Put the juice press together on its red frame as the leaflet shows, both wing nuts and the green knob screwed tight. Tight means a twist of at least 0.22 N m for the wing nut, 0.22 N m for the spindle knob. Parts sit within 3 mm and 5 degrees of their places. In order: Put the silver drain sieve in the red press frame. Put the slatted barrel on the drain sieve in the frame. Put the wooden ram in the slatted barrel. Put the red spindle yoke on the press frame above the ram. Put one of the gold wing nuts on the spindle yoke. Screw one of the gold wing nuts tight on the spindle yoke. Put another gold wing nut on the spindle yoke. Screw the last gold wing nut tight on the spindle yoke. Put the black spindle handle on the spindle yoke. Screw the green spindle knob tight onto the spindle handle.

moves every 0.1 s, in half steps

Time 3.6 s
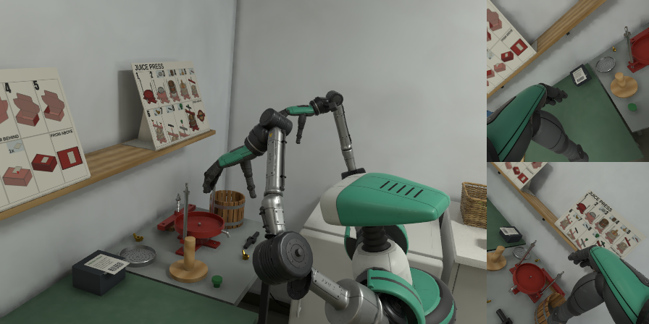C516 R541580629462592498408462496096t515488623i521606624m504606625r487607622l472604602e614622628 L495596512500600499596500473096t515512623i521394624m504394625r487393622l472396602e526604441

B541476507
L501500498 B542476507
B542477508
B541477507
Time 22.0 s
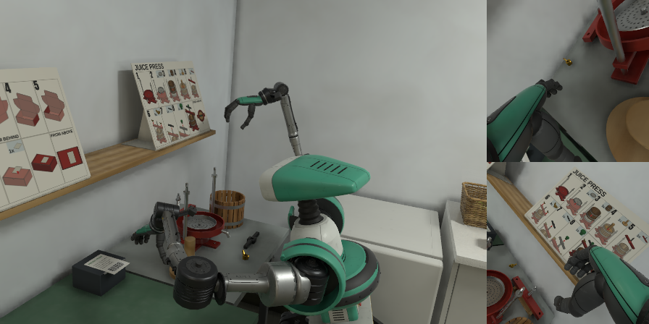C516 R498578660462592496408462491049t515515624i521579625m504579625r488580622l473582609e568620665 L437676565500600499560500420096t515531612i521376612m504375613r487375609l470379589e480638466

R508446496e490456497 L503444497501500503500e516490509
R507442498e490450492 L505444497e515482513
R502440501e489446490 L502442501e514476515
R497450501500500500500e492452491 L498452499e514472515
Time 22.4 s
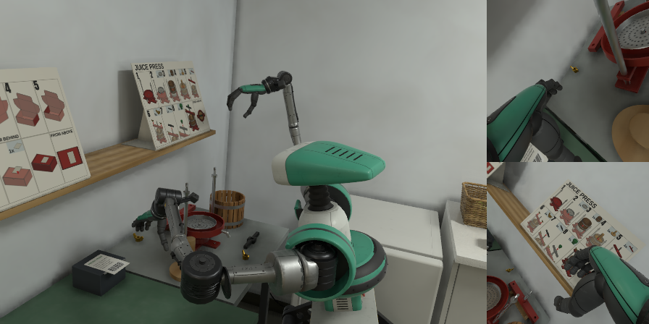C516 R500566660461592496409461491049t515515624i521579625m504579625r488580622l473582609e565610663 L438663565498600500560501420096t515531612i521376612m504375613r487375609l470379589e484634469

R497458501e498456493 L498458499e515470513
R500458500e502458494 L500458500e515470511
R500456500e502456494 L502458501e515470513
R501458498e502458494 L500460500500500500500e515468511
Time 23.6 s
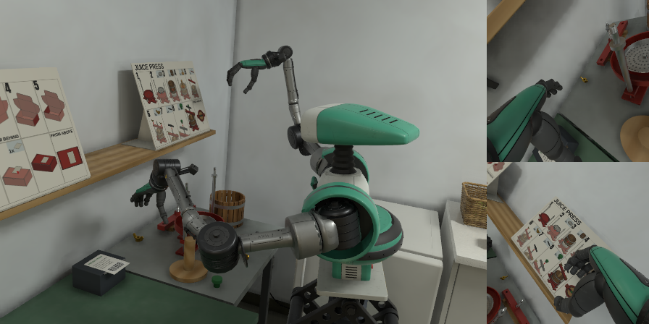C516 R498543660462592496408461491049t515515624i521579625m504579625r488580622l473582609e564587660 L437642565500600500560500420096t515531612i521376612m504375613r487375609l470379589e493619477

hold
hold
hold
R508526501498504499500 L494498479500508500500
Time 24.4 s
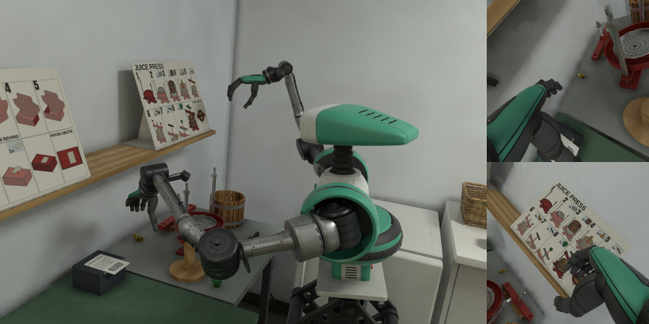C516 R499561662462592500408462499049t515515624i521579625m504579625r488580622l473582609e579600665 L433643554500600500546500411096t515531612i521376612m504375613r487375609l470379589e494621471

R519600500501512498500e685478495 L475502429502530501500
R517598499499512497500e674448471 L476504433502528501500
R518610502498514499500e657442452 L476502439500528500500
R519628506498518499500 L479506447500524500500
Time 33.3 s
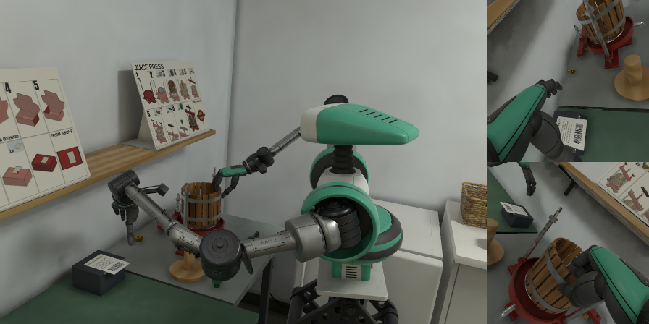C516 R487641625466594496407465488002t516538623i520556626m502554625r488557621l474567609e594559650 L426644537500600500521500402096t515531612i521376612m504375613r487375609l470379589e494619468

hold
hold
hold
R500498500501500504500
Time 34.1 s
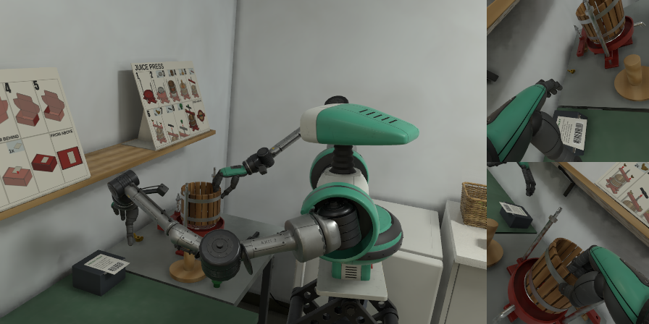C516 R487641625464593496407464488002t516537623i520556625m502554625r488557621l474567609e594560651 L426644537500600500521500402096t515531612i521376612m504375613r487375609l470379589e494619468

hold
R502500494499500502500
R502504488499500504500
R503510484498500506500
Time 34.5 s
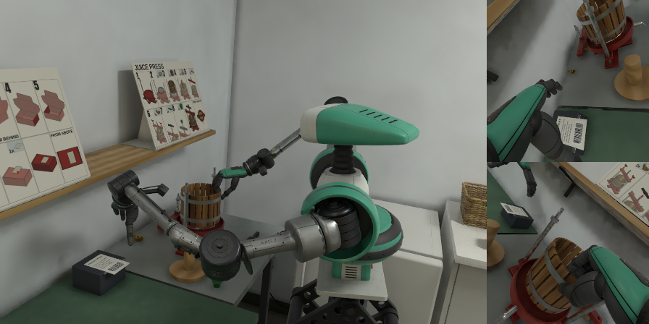C516 R487642624464593495408463488002t516537623i521556625m503554625r488557621l474567609e594560652 L426644537500600500521500402096t515531612i521376612m504375613r487375609l470379589e494619468

R502516488498500506500
R502520492
R501520496t497537480i498473486l499498500
R501520498
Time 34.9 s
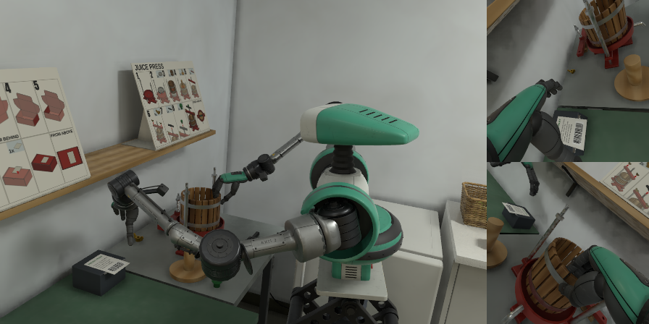C516 R487647623463593495408462489002t516537623i521556625m503554625r488557621l474567609e593566655 L426644537500600500521500402096t515531612i521376612m504375613r487375609l470379589e494619468

R500518500e491516508
R502512501e494512504
Re499508502
R501498498
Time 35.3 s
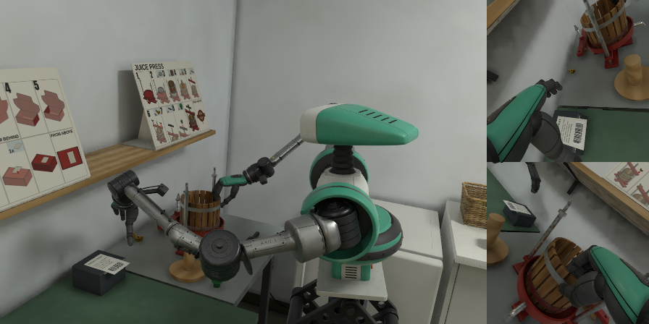C516 R487649623463593495408462489003t516537624i521556625m503553625r488557621l474567609e592568656 L426644537500600500521500402096t515531612i521376612m504375613r487375609l470379589e494619468

hold
hold
R500494500
R500492500
R502490501t496537479l498497500
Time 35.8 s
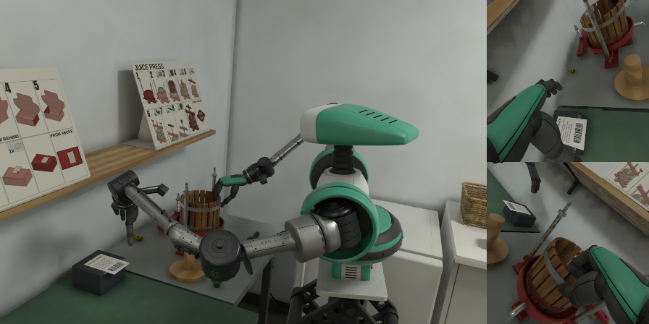C516 R487649623463593495408462489003t516537624i521556625m503553625r488557621l474567609e592567656 L426644537500600500521500402096t515531612i521376612m504375613r487375609l470379589e494619468

R502492501
R501498503
R499504502l499496499
R500504500
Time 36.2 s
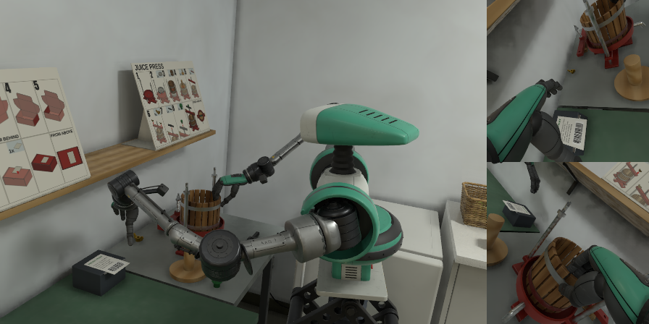C516 R487649623463593495408462489003t516537624i521556625m503553625r488557621l473567609e593568656 L426644537500600500521500402096t515531612i521376612m504375613r487375609l470379589e494619468

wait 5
R501498498
hold
hold
hold
Re505508504
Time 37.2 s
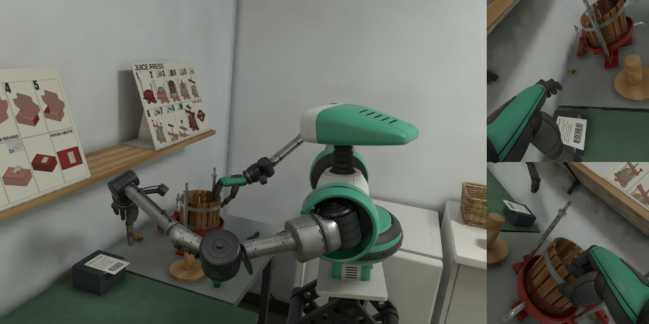C516 R487649623463593495408462489002t516537624i521556625m503553625r488557621l473566609e592568656 L426644537500600500521500402096t515531612i521376612m504375613r487375609l470379589e494619468

Re511520510
Rt496537479r500498500e516534516
Re519542519
Re518540516
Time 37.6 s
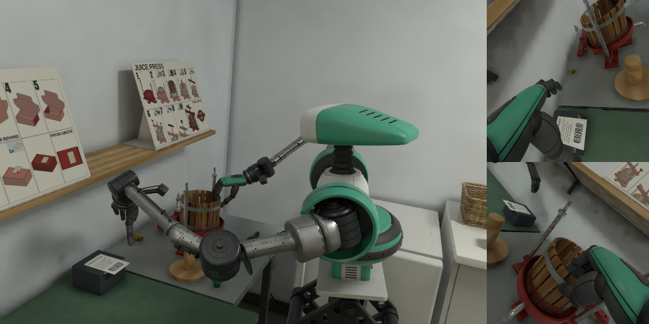C516 R487649623463593495408462489002t516537624i521556625m503553625r488557622l473566609e595573659 L426644537500600501521500402096t515531612i521376612m504375613r487375609l470379589e494619468

R500496500e517540514
Rr500497499e517542514
Re518546514
R500496500501500504500e517548512
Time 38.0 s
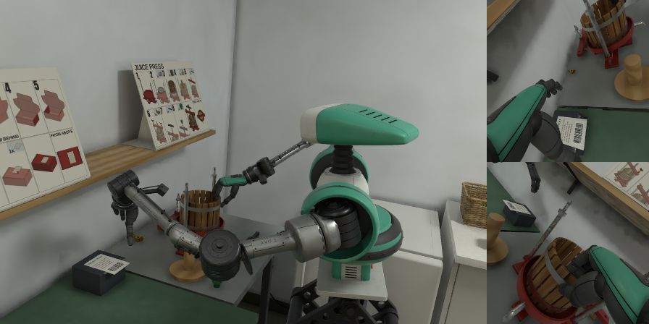C516 R487649623463593495408463489002t516537624i521556625m503553625r487557622l473566609e598580661 L426644537500600501521500402096t515531612i521376612m504375613r487375609l470379589e494619468

Re516544509
Re514546509
Re512546508
Re511544506
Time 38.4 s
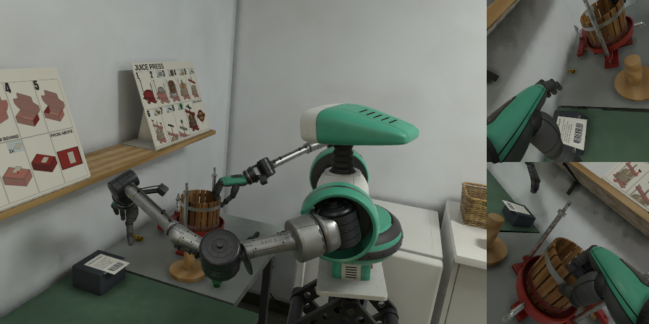C516 R487649623462592495408462489003t516537624i521556625m503553625r487557622l473566609e601589663 L426644537500600501521500402096t515531612i521376612m504375613r487375609l470379589e494619468

R500496500e510538503
Re510534503
hold
Re506520502
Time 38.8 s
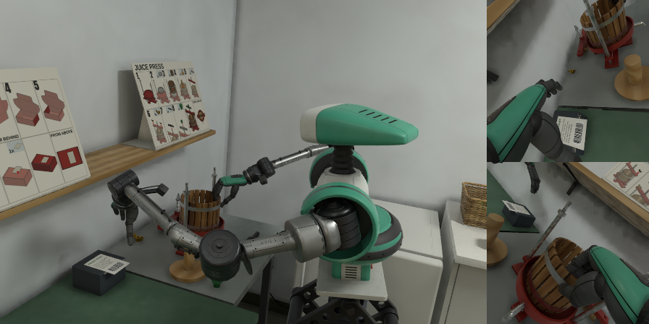C516 R487649623462592495408462489003t516537624i521556625m503553625r487557622l473566609e603595664 L426644537500600501521500402096t515531612i521376612m504375613r487375609l470379589e494619468

hold
Re504520499
hold
Re502518501
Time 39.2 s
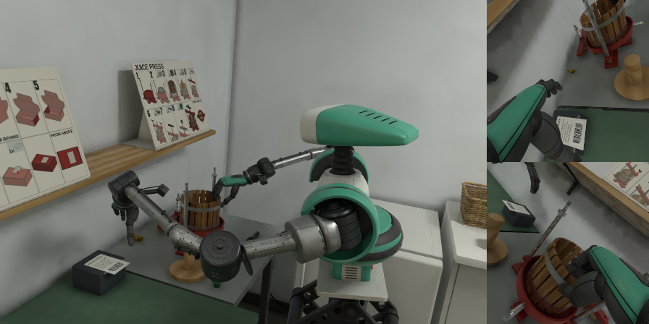C516 R487650623462592495408462489003t516537624i521556625m503553625r487557622l473566609e603599664 L426645537500600500521500402096t515531612i521376612m504375613r487375609l470379589e494620468

hold
Re501512503
hold
Re502514501
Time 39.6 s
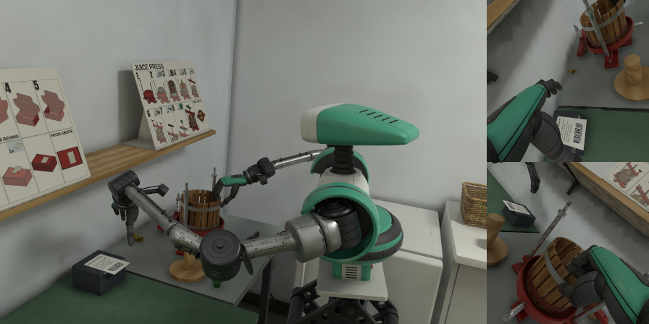C516 R487649623462593495408462488002t516537624i521556625m503553625r487557622l473566609e604602664 L426644537500600500521500402096t515531612i521376612m504375613r487375609l470379589e494620468

hold
R500496500500500500500t497529487i498479490m502490495l499498500
Rt498510496i500493497m501497498r500499500l500499500
Rt500499500i499500500m500501500r500501500l500501500
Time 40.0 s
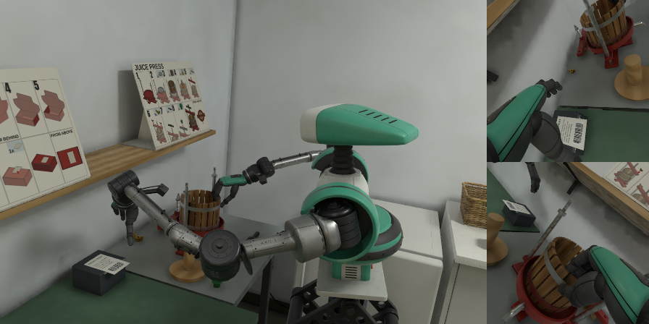C516 R487650623463593495408463489003t517536624i522555626m504553625r487557622l474566609e604603664 L426644537500600500521500402096t515531612i521376612m504375613r487375609l470379589e494619468

Ri499502500m499502500r500501500l499501500
Rt499499500i499502500m499502500r500502500l499502500
R500498500t499499500i500502500m499502500r500503500l499503500
Rt499496500i500506500m500507500r500506500l500505500e502508501 Le500500500
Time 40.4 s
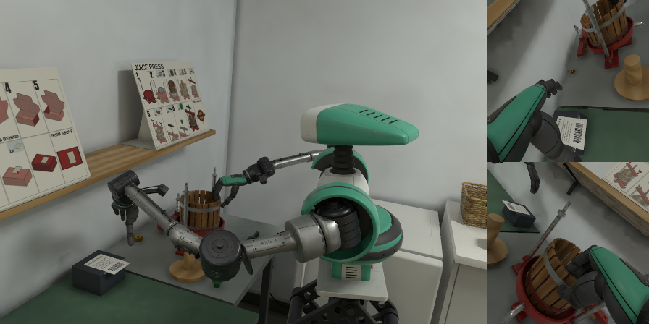C516 R487649623463593495408462488009t516533624i521558626m502556625r487559622l473569609e604603664 L426644537500600500521500402096t515531612i521376612m504375613r487375609l470379589e494619468

Rt499489500i500511500m501513500r500510499l500510500
Rt499484500i500515500m501515500r500511500l500514500
Rt499483500i500517500m501518500r500514500l500517500
Rt500483500i500517500m501518500r501514500l500516498
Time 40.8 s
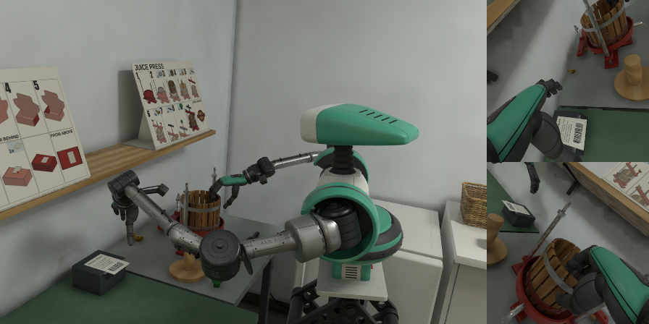C516 R487649623463593495408462489039t515519624i521573626m503572625r487572622l472584609e604604664 L426644537500600500521500402096t515531612i521376612m504375613r487375609l470379589e494619468

Rt500485500i500516499m501518500r500515500l500513497
Rt500490500r500513500l500506498
Ri500505500m500506500l499503499
Rt500499500l500499500
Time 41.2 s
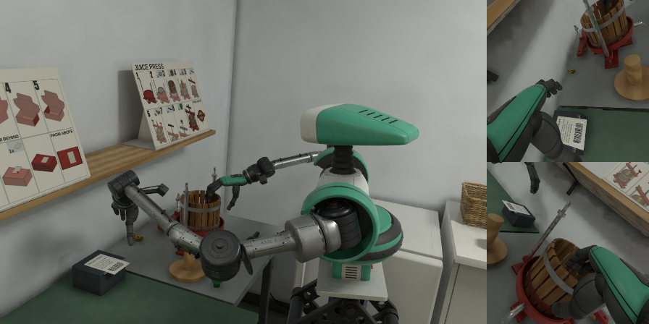C516 R487649623463593495408462489070t515504624i521589625m504589625r487588622l472595607e604604664 L426644537500600500521500402096t515531612i521376612m504375613r487375609l470379589e494619468

Rl500497501
Rl500497501
Rl500498501
R500494500l500498501
R500472500l500499500
R500446500
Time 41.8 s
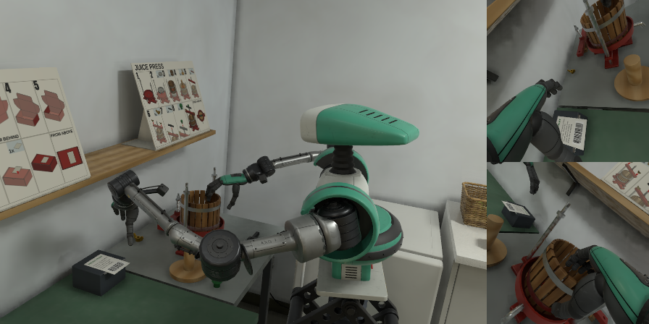C516 R487647623463593495408462488070t515504624i521589626m504589625r487589622l472591609e604604664 L426644537500600500521500402096t515531612i521376612m504375613r487375609l470379589e494619468

R501426496
R498418487500502500500l500499501
R493418462501506498500
R489420431501510496500
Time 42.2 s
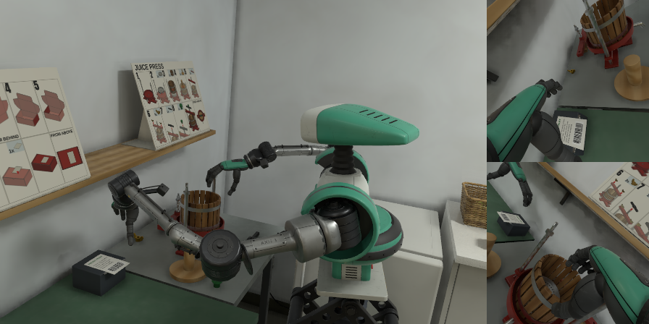C516 R487632620463593495408463490070t515504624i521589626m504589625r487589622l472590609e602603665 L426644537500600500521500402096t515531612i521376612m504375613r487375609l470379589e494619468

R483428404501514496500l500501500
R478438388499518496500
R473460377500524494500e322480478
R468482374501528492500e306474449
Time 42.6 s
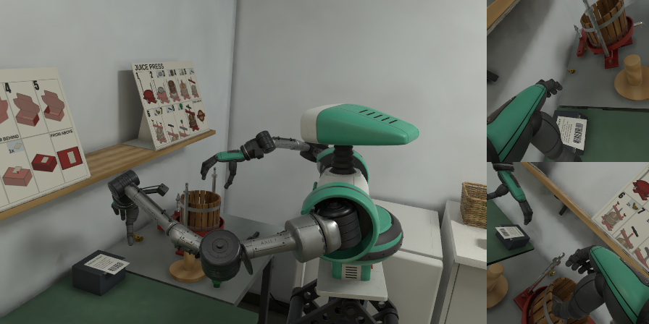C516 R482619598466594499406466502070t515504624i521589626m504589625r487589622l472591609e574601664 L426644537500600500521500402096t515531612i521376612m504375613r487375609l470379589e494619468

R460512378501530492500e314476424
R454540384500532494500e334486408
R450570404500532494500e365492399
R448590422500530494500e394510404
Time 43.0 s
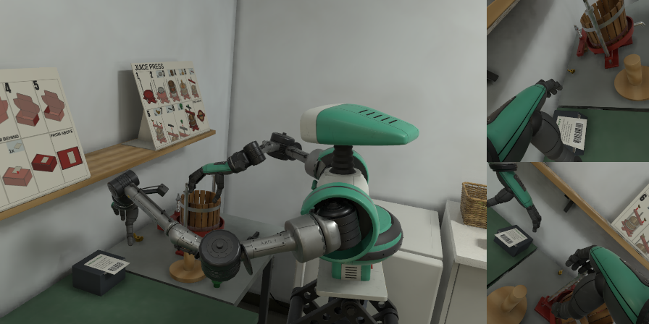C516 R473626575472596506407471523070t515504624i521589626m504589625r487589622l472591609e540597647 L426644536500600500521500402096t515531612i521376612m504375613r487375609l470379589e494619468

R455604445499526496500e425532421
R464608461499520497500e448544439
R480592479499512497500
R492568493
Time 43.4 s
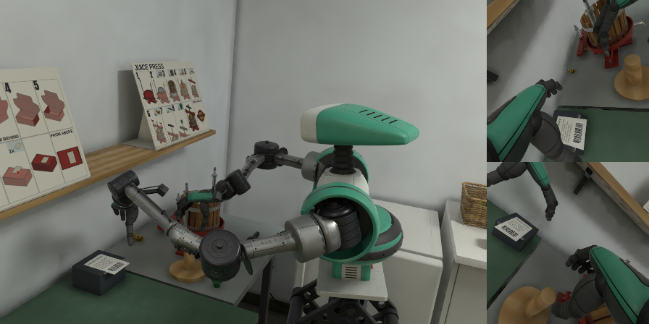C516 R466646567476597510411474537070t515504624i521589626m504589625r487589622l472591609e528604634 L426645536500600500521500402096t515531612i521376612m504375613r487375609l470379589e494620468

R500536500
hold
hold
hold
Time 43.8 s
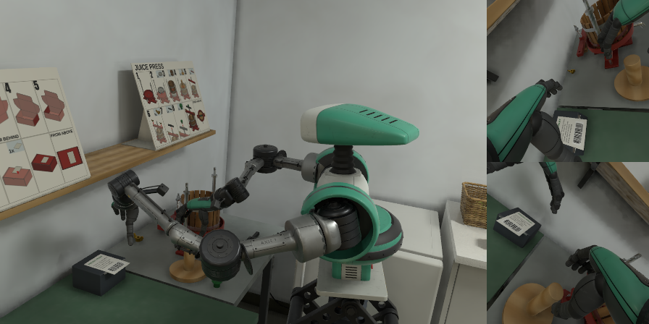C516 R466651567476597510411474537070t515504624i521589626m504589625r487589622l472591609e528607634 L426644537500600500521500402096t515531612i521376612m504375613r487375609l470379589e494619468

R503524499t500503500i500499500m500497500r500498500l500497500
R503548497t500505500i500496500m500495500r500496500l500495500 L500500500
R505558497t500505500m500495500l500496500e498526493
R503550499t500505500i500496500m500495500r500496500l499500499e497516495
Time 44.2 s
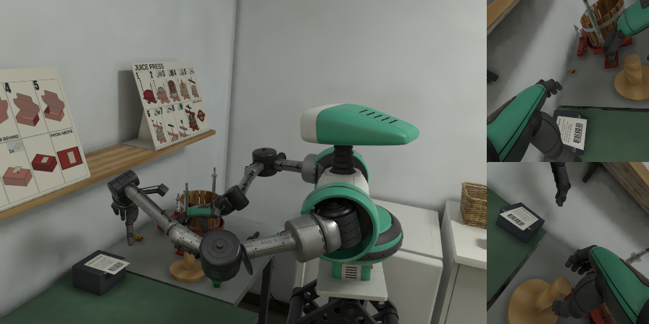C516 R466659566476597510411474537062t515508624i521586626m504585625r487586622l473583611e528610633 L426644537500600500521500402096t515531612i521376612m504375613r487375609l470379589e494619468

R502532501t500505500i500496500m500495500r500495500l499503498
Rt500505500i500496500m500495500l499503498
Rt500504500i500496500m500495500r500495500l499508498
Rt500504500i500495500m500495500r500495500
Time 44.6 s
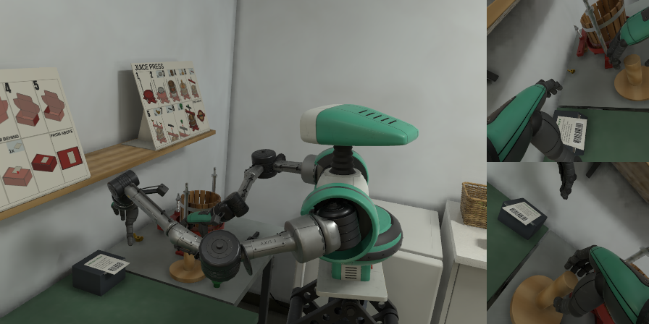C516 R466663566476597510411474537052t515514624i521581626m504580625r487581622l473584611e527611633 L426644537500600500521500402096t515531612i521376612m504375613r487375609l470379589e494620468

Rt500504500i500495500m500495500r500495500
Rt500504500i500495500m500495500r500495500
Rt500504500i500494500m500495500r500494500
Rt500504500i500494500m500495500r500494500
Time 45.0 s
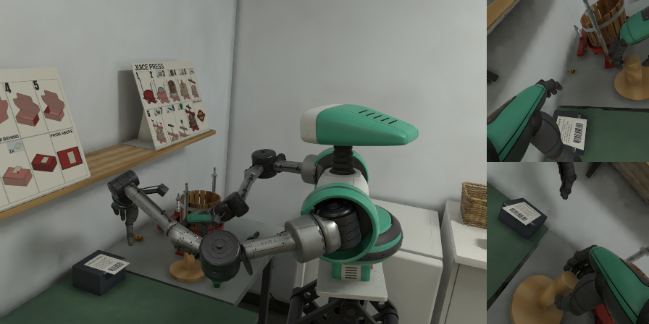C516 R466663566476597510411474537041t515518624i521575626m504573625r487575622l472590609e527611633 L426644537500600500521500402096t515531612i521376612m504375613r487375609l470379589e494620468

Ri500494500m500495500r500494500
Rt500503500i500494500m500495500r500494500
Rt500503500i500494500m500499500r500494500
Rt500504500i500494500m500501500r500494500
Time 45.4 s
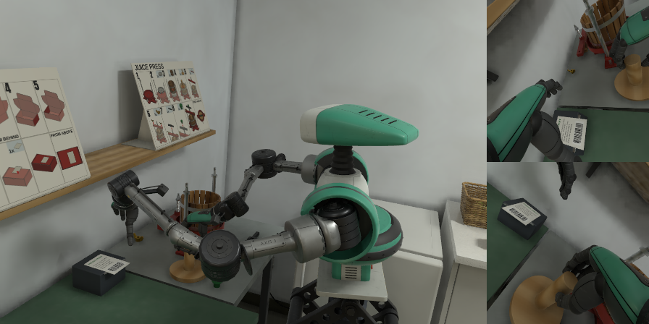C516 R466663566476597510411474537033t515521624i521569626m504569626r487567622l472590609e527611633 L426644537500600500521500402096t515531612i521376612m504375613r487375609l470379589e494620468

Rt500507499i500495499m500497499
Rt502524494i499487496m500492498l500499500
Rt502527492i499485495m500491498
Rt502529490i499483494m500491497l500499500
R500496500t503530490i500482494l500498501
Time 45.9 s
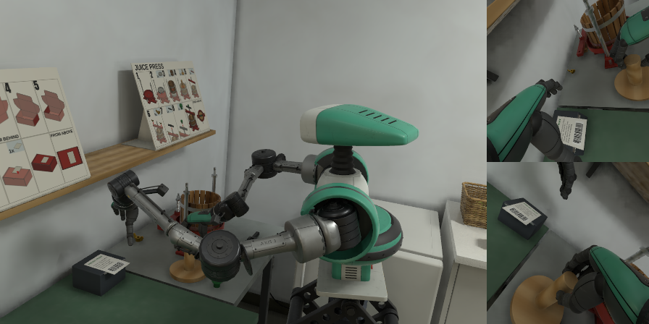C516 R466663566476597510411474537029t515524624i521567626m504569626r488563622l472589609e527611633 L426644537500600500521500402096t515531612i521376612m504375613r487375609l470379589e494620468

R500478500t503531489i499480493m501488496r500498500l500497501
R500456500r500497500l500498501
R510432503499502502500t503533488i499479493l501500500
R521414507
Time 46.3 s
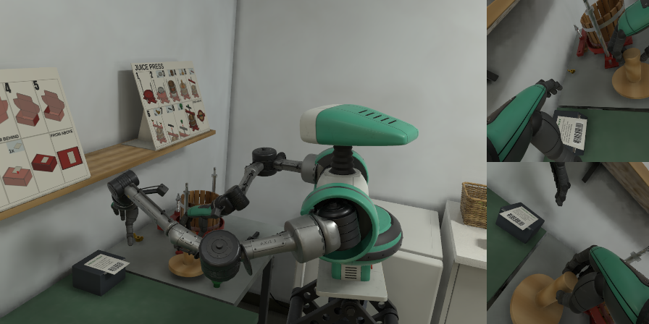C516 R466655567476597510411474538028t516524624i521567626m504568625r488561622l472587610e528609634 L426644537500600500521500402096t515531612i521376612m504375613r487375609l470379589e494620468

R537398514500504500500t504537485i499477492m501487496e513452519
R552390521t504541482i498475491m501486495e518446523
R561388526502504501500t505543480i498474490m500485495e523446526
R565392534503506499500e532426530
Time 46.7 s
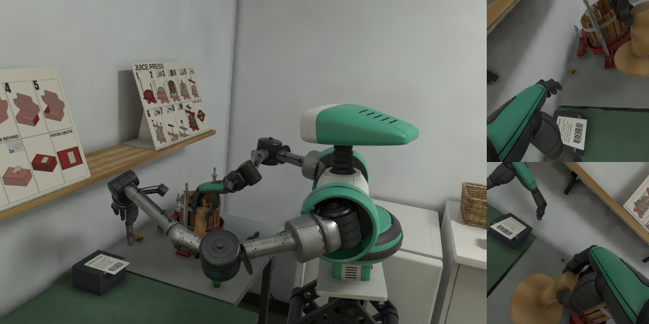C516 R476634570476596510412474540028t516525624i520567626m504568626r488560622l473588610e531599638 L426645537500600501521500402096t515531612i521376612m504375613r487375609l470379589e494620468

R559394545m501485494e551398536
R556396554501504498500e570402542
R547402570e584436553
R535410585500502500500e588474558
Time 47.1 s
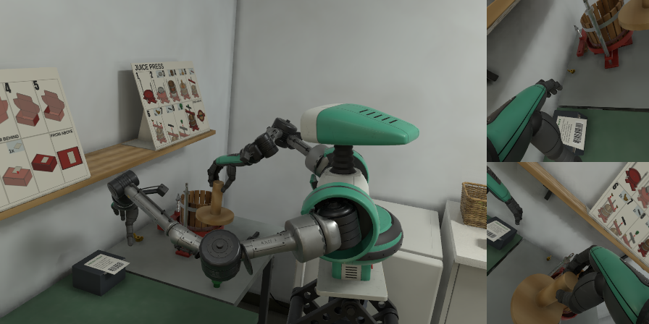C516 R487614581476597511413474542027t516525624i519567626m504568626r488560622l473588610e544582647 L426645536500600501521500402096t515531612i521376612m504375613r487375609l470379589e494619468

R517426602e592500560
R501446614t503542480e593520558
R478466619e585530549
R458482615500498500500e566538536
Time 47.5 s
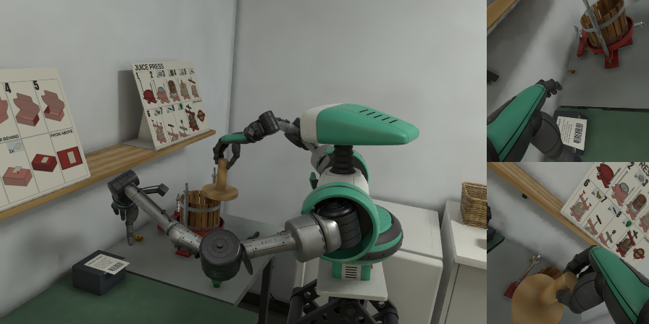C516 R488602603476597511413474542027t516525624i519567626m504568626r488560622l473588610e563585659 L426644537500600501521500402096t515531612i521376612m504375613r487375609l470379589e494619468

R435496601502496501500
R419506581502494501500
R422524559502494501500
R439538537499494502500
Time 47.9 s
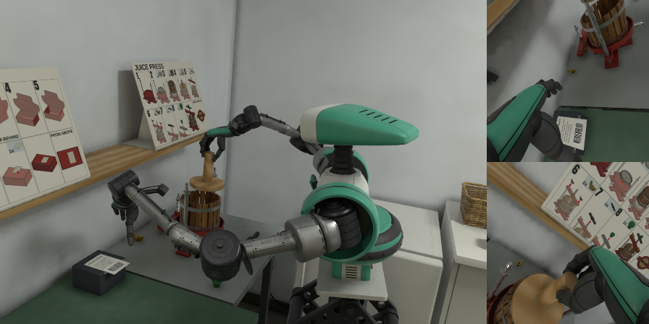C516 R474604621477597510411475539027t516525624i519567626m504568626r488560622l473588610e567591661 L426644537500600500521500402096t515531612i521376612m504375613r487375609l470379589e494619468

R468544519
R487540506t502541480
R499526497
hold
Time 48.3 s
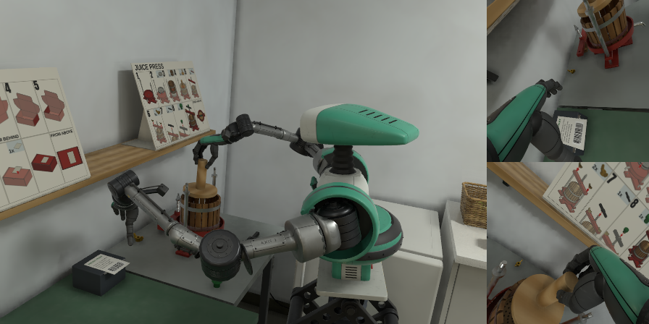C516 R469612623476597510411474538028t515525624i519567626m504569626r488560622l473588610e567594662 L426644537500600500521500402096t515531612i521376612m504375613r487375609l470379589e494619468

hold
hold
R501506496499500496500
R499514496498500493500
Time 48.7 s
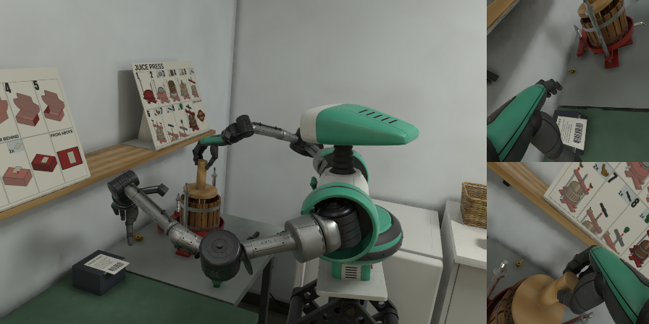C516 R469612623477597509411475538028t514525624i519567626m504569626r488560622l473588610e567594662 L426644537500600500521500402096t515531612i521376612m504375613r487375609l470379589e494619468

R499522496
R499526497499500497500
R501532498
R503540499
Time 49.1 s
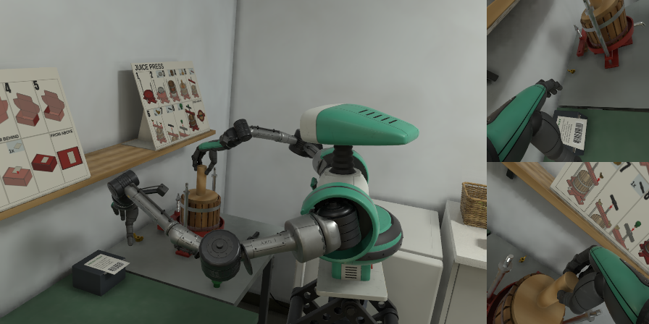C516 R469618622479597508410478538028t514525624i519567626m504569626r488560622l473588610e567596662 L426644537500600500521500402096t515531612i521376612m504375613r487375609l470379589e494619468

R503554499
R502566501
R502572501e508514502
R503570499
